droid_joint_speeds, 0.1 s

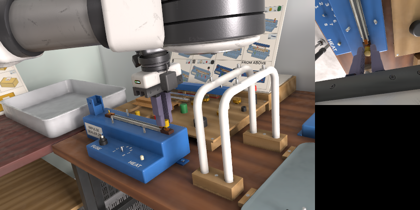R joints 77 90 -96 131 -94 86 -27, 594 -72 71, 0 0 -100, 99 -15 0, 14. Torso joints 660. Base. Camera 113 -473 328, 71 62 -33, 60 -78 -15

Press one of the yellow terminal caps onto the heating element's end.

[-0.01, -0.02, -0.04, -0.01, -0.04, -0.02, 0.00, 1.00, 0.000, 0.000, 0.000, 0.00]
